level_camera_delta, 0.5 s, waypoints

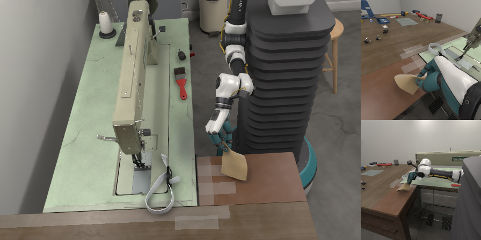R 96 996 828, 31 85 -42, -78 -3 -63, 0, tips 16 38 124, 16 54 125, 7 44 67, -10 42 60, -21 40 54. Camera 1081, -5 71 70, 100 7 0

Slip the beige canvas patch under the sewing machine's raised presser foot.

R415484590493524507500t500505498i501495498m500501499r500500499l500500499
